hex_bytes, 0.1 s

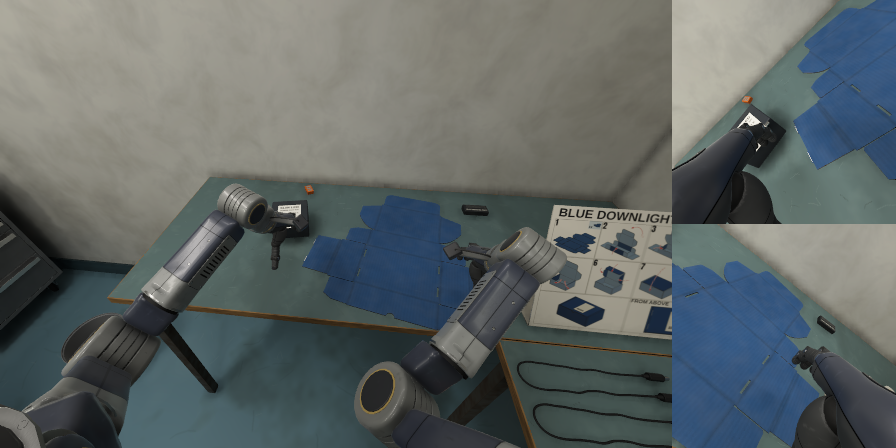R 303 529 392, -1 100 -4, 21 4 98, 96, tips 15 -28 113, 21 123 112, 4 126 112, -13 127 109, -30 122 87. L -130 526 502, -1 100 -5, -27 -5 -96, 96, tips 15 21 118, 21 -121 113, 4 -124 113, -13 -126 108, -30 -122 87. Base. Camera 645, 0 66 75, 100 0 0

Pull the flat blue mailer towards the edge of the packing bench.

7378B084681980282900080080080080080080080080080080080080080080080088F70584F7F17FD833000800800800800800800800800800800800800800800800800800800
